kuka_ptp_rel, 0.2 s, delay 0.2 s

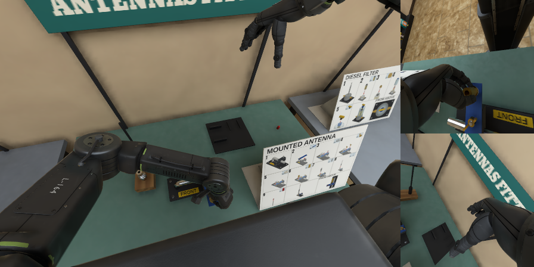R joints 141 71 -110 120 -77 72 -154, 440 -242 518, 0 1 -100, 91 42 0, 81, tips 13 -10 103, 18 89 104, 3 90 105, -11 90 102, -24 88 86. L joints 65 -1 -109 106 66 -70 -27, 237 -97 112, 32 27 -91, 69 60 42, 17, tips 13 -24 104, 20 -52 104, 4 -55 104, -9 -36 47, -18 -35 42. Torso joints 911. Base. Head -14 55. Camera 124 -19 710, 56 -14 -82, -24 -97 0

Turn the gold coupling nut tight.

R: PTP_REL {A1 -0.01, A2 -0.01, A3 -0.01, A4 0.09, A5 -0.05, A6 -0.04, A7 0.10}
L: PTP_REL {A1 0.47, A2 -1.06, A3 -0.89, A4 -0.14, A5 1.48, A6 -3.39, A7 -19.68}
L: GRIP(1.7)
